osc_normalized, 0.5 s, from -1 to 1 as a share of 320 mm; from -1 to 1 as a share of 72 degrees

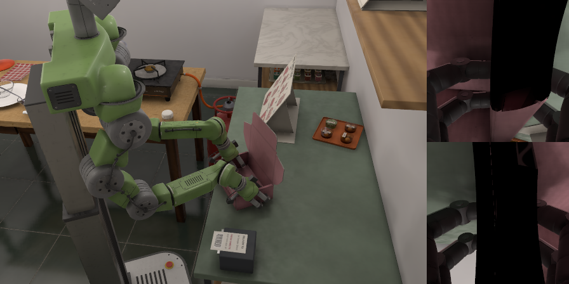R 530 -113 21, 65 7 -76, -10 100 0, 5, tips 19 -10 128, 18 11 127, -18 10 129, -18 -10 130. L 507 104 12, 41 1 -91, -10 99 -3, 6, tips 18 13 128, 18 -9 123, -18 -10 127, -18 12 129. Base. Camera 81 -1069 1098, 21 77 -61, 96 -29 -4

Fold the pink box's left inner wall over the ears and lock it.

[0.000, 0.000, 0.000, 0.000, 0.000, 0.000, 1.00, 0.000, 0.000, 0.000, 0.000, 0.000, 0.000, 0.000, 0.000, 0.000, 0.000, 0.000, 0.000, -0.001, 0.012, 0.005, 0.042, -0.137, 0.001, 0.85, 0.002, 0.036, 0.021, 0.000, -0.040, 0.027, 0.000, -0.043, 0.027, 0.000, 0.044, 0.035, 0.000, 0.000, 0.000]
